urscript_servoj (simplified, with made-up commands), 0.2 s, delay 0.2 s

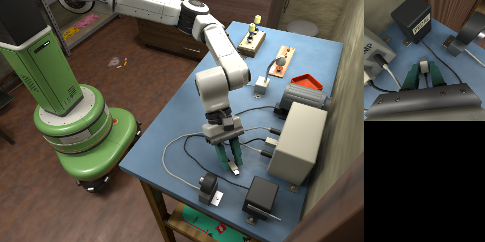R joints -30 72 87 85 -64 -53 166, 927 -235 19, 46 -43 -78, -69 -73 0, 30. Torso joints 365. Base. Camera 983 -599 621, -31 57 -76, 91 41 -6
servoj([-0.5268, 1.2639, 1.5164, 1.4883, -1.1088, -0.9312, 2.9005])
rq_move(173)
set_torso([0.365])
set_base([0.000, 0.000, 0.0000])

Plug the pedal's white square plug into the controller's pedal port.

rq_move(254)
